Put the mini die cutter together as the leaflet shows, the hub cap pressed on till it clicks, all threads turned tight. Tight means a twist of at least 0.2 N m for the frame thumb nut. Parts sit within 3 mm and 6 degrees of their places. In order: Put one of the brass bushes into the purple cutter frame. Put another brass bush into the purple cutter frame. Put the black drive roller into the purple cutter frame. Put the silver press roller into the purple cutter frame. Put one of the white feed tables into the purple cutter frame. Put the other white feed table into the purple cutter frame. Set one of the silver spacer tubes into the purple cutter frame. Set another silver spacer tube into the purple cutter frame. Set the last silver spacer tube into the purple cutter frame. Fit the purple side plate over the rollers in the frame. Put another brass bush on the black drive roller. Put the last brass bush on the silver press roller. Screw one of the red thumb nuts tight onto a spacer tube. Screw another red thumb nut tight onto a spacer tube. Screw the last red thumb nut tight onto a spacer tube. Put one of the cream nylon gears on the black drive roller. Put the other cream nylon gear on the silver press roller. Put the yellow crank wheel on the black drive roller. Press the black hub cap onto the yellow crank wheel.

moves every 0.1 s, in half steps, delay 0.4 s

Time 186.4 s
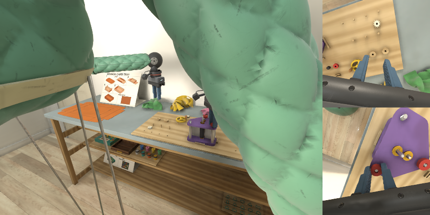C520 R555585410499600499491501600023e549557287 L490569471500600500443500582033e363511464

R496494499500542500500
hold
hold
hold
R500498500
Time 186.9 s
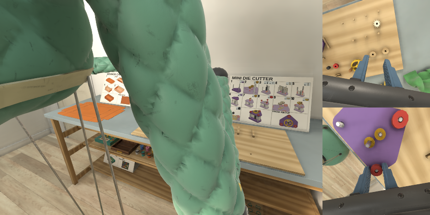C520 R555585410500600500579500561033e517570296 L490569471500600499443500582033e364511464

hold
hold
R498496500502450500500e562484486
R498496498502402500500
R501496496500380500500
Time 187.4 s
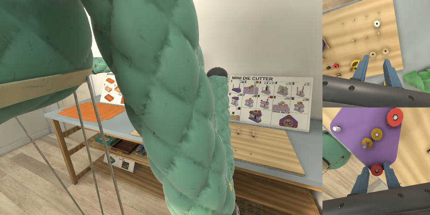C520 R555585410499600500582500557033e516571297 L490569471500600500443500582033e364512464

R500498498500378500500e631442476
R500498498500378502500
R499498496500378502500
R496496497500380502500
R496496497500380502500
